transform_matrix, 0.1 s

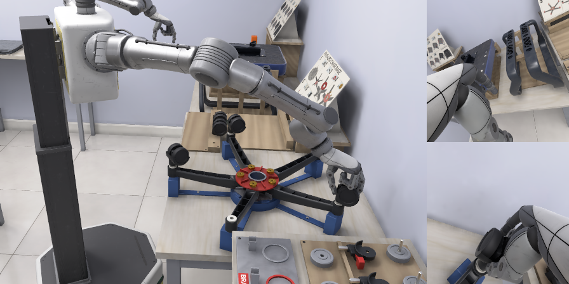R 654 -719 935, 11 -11 -99, 70 -69 16, 29, tips 14 21 134, 17 84 135, 7 48 68, -11 46 60. L 486 520 1093, 0 0 -100, -100 0 0, 53, tips 11 -4 134, 17 -98 136, 7 -47 80, -11 -44 71. Base. Camera -138 -1511 1620, 36 81 -46, 92 -39 4
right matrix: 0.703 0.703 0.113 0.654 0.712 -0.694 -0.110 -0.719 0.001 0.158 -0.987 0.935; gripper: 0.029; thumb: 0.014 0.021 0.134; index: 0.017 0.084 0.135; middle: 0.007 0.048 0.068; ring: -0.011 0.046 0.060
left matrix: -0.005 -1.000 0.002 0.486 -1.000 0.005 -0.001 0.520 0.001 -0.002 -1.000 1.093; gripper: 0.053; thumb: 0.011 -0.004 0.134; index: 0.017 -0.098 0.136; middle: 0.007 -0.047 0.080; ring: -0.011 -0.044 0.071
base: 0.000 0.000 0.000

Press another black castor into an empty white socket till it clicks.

right matrix: 0.702 0.704 0.108 0.653 0.712 -0.693 -0.112 -0.718 -0.004 0.156 -0.988 0.927; gripper: 0.014; thumb: 0.019 0.060 0.121; index: 0.021 0.045 0.123
left matrix: -0.005 -1.000 0.000 0.486 -1.000 0.005 -0.001 0.521 0.001 0.000 -1.000 1.093; thumb: 0.010 -0.004 0.134
